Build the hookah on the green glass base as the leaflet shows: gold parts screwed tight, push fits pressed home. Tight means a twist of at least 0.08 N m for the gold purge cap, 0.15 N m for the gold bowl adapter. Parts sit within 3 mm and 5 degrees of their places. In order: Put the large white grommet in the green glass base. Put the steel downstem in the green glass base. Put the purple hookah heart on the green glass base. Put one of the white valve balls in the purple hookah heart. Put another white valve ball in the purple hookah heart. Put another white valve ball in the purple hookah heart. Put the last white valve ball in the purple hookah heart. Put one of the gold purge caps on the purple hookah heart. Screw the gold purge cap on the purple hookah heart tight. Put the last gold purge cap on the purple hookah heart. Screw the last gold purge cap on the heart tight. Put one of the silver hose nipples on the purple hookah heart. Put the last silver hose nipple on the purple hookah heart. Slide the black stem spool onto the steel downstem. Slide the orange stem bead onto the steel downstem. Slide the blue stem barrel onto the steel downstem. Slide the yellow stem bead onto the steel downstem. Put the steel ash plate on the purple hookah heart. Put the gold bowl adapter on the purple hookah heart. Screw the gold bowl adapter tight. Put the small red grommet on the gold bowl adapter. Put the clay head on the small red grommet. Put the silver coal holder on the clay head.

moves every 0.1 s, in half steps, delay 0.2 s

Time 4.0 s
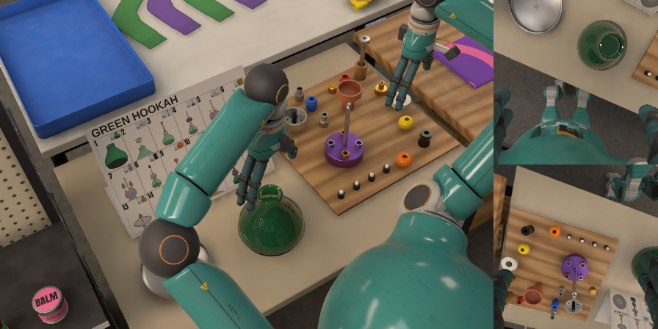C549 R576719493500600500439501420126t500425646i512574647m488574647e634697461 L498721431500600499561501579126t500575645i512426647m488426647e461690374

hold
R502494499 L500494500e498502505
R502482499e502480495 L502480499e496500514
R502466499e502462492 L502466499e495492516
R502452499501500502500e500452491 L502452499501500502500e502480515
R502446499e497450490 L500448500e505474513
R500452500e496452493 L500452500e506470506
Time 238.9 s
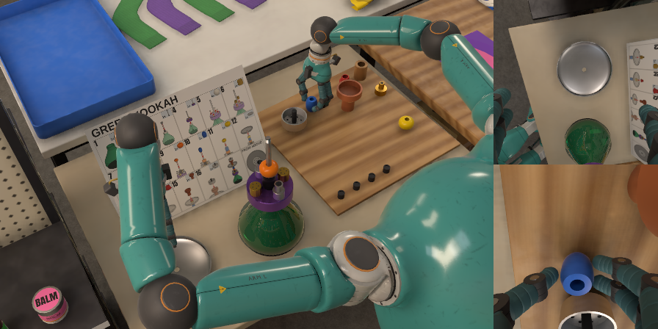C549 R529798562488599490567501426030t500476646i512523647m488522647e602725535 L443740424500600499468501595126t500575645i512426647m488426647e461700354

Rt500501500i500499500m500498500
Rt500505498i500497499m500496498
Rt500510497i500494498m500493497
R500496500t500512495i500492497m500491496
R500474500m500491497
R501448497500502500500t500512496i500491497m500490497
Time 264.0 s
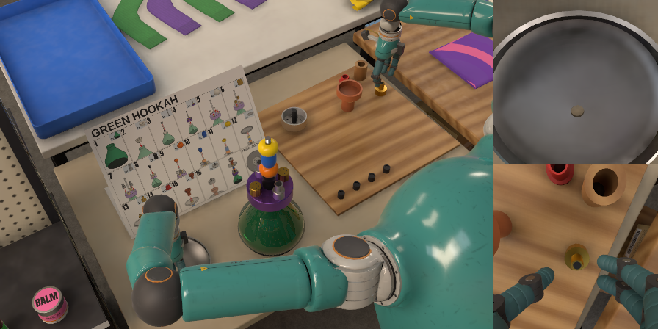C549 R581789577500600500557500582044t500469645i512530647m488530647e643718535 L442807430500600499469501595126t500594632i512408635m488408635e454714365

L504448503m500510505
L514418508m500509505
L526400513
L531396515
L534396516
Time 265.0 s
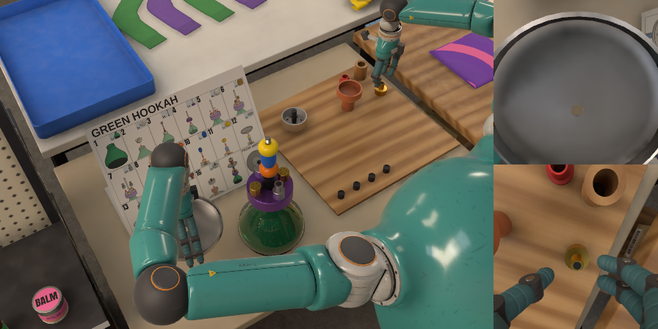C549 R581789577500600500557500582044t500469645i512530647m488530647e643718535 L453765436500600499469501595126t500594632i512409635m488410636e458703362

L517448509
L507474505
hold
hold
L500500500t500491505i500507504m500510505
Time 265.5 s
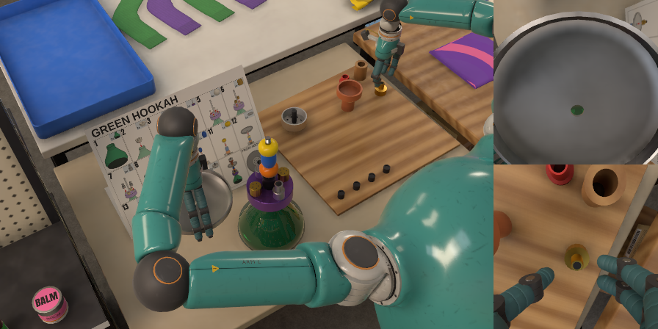C549 R581789577500600500557500582044t500469645i512530647m488530647e643718535 L458751439500600499468501595126t500594632i512409635m488410636e458700365

hold
L505486502
L513464507
L520438512498500501500
L527416515
L535402517
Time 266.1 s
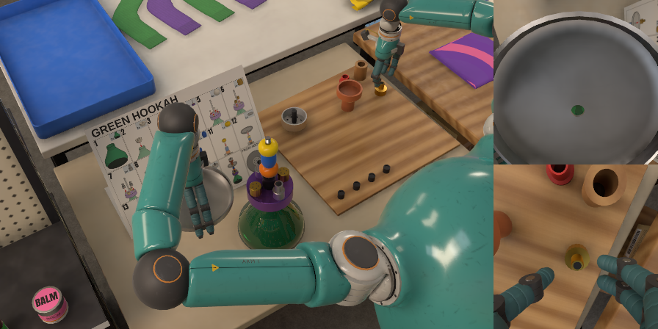C549 R581789577500600500557500582044t500469645i512530647m488530647e643718535 L460744440500600499468501595126t500594632i512409635m488411636e458698367

L538400518e508462539
L544406521e513456543
L554414527
L569438533
L581470539
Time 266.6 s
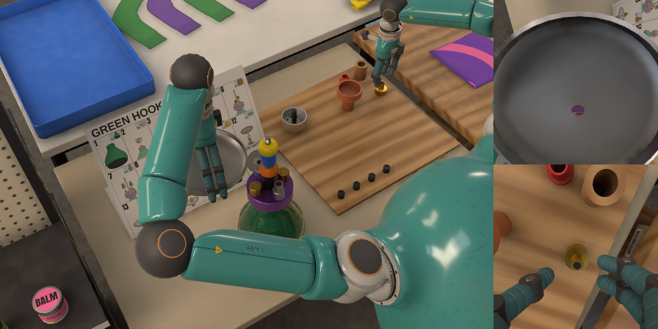C549 R581789577500600500557500582044t500469645i512530647m488530647e643718535 L472718446500600499468501595126t500594632i512409635m488411636e460689379

L590498542
L590518542
L578526537
L556524526e510490531
L531516515
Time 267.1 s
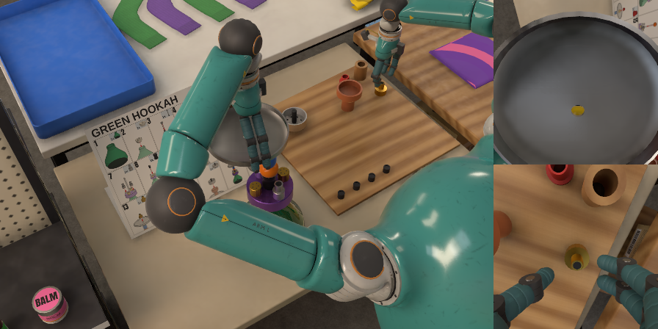C549 R581789577500600500557500582044t500469645i512530647m488530647e643718535 L492717455499600498468501595126t500594632i512409635m488411636e464683394

L512506505
L503500501
hold
Lt500491506i500506503m500510505
L499504498
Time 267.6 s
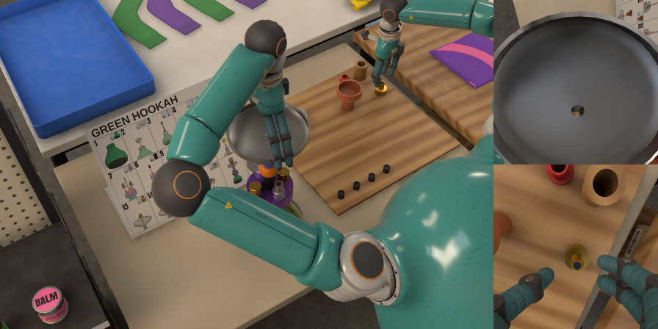C549 R581789577500600500557500582044t500469645i512530647m488530647e643718535 L499720458499600499468501595126t500594632i512409635m488411636e465682396

L499512498502500499500
L499514498
L499508498
hold
hold
hold
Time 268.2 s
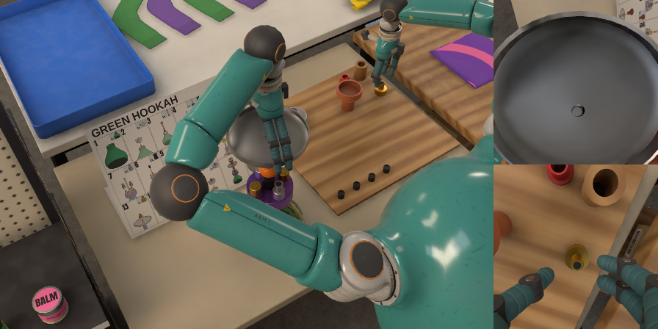C549 R581789577500600500557500582044t500469645i512530647m488530647e643718535 L498722458500600499468501595126t500595632i512410635m488411636e464684395

L500508500
L500516500
L500512500
Li500504502
hold
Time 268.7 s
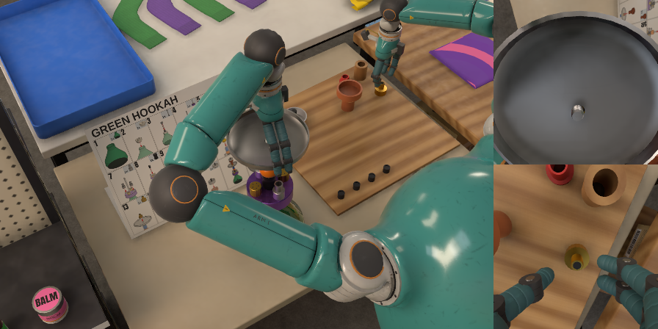C549 R581789577500600500557500582044t500469645i512530647m488530647e643718535 L498725458500600499468501595126t500595632i512410635m488411636e463685395

hold
L500502500t500495503i500502502m500505503
Lt500501500i500500501m500500501
Lt500502498i500499499m500498499
Lt500503498i500497499m500498499
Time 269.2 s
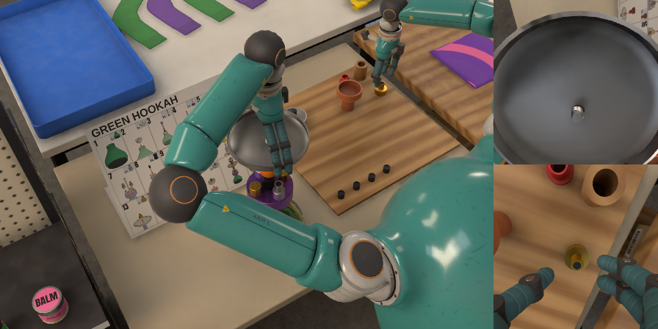C549 R581789577500600500557500582044t500469645i512530647m488530647e643718535 L498725458500600499468501595126t500597631i512408635m488409636e463685395

Lt500503497i500496498m500496498
Lt500504497i500491495m500491495
Lt500503496i500493495m500491494
Lt500503497
R500504500 L500496500i500498498m500497497
R500516500 L500476500
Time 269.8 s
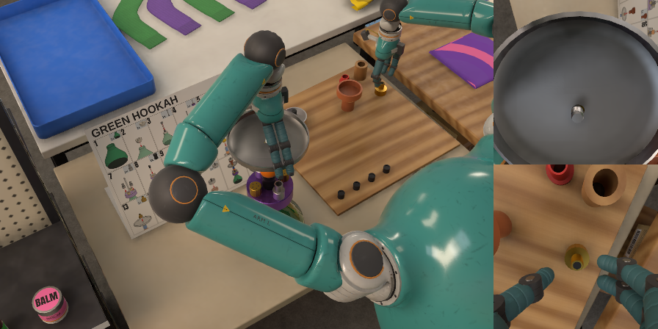C549 R581789577500600500557500582044t500469645i512530647m488530647e643718535 L498725458500600499468501595126t500601626i512399630m488400630e463685395

R503530501498500501500 L498458501m500497498
R503538501 L492460498
R500540500 L479472491
R499536498 L456488479
R500528500 L434504468
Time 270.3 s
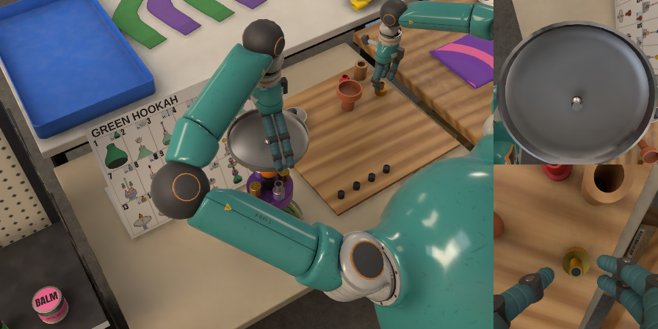C549 R581797577499600499557501582044t500469645i512530647m488530647e642721536 L496717457500600499468501595126t500602626i512400630m488398628e464683394

R500514500 L420518460e484522438
L417528454
R500500500 L415532451
L417536450
L420540451
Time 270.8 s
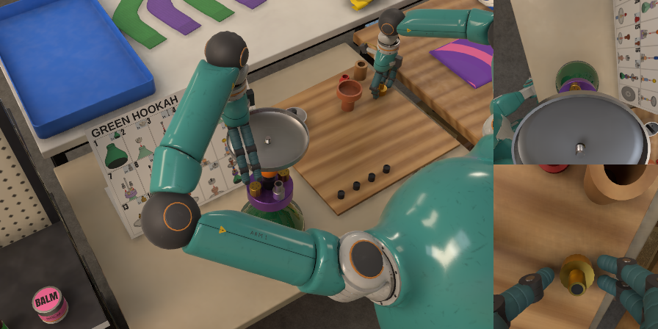C549 R581801577499600500557501582044t500469645i512530647m488530647e641722536 L478721448500600499468501595126t500602626i512400630m488397628e460690379

L422542450
L423542449
L426542450
L431542449
L438540454
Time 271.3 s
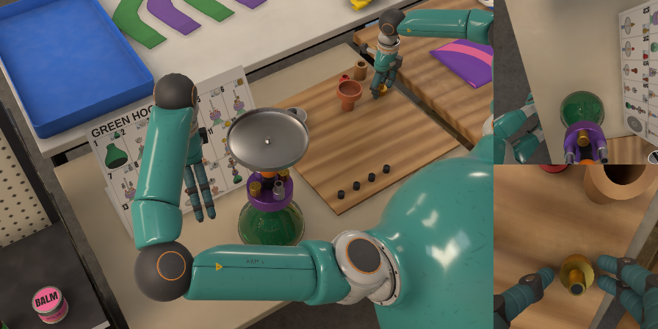C549 R581801577499600500557501582044t500469645i512530647m488530647e642722536 L454733432501600499468501595126t500602626i512400630m488397628e459698362

L451530465499500503500
L467520477
L484510488
hold
hold
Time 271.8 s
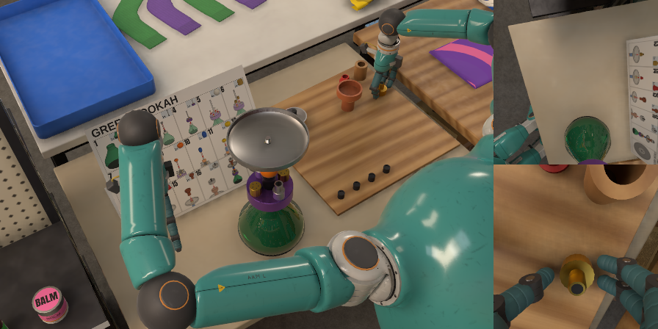C549 R581801577499600500557501582044t500469645i512530647m488530647e642722536 L443740424500600499469501595126t500602626i512400630m488397628e461701355

Rt500505500i500495500m500495500
hold
Rt500505500i500495500m500495500
Rt500505500i500495500m500495500
Rt500505500i500495500m500495500
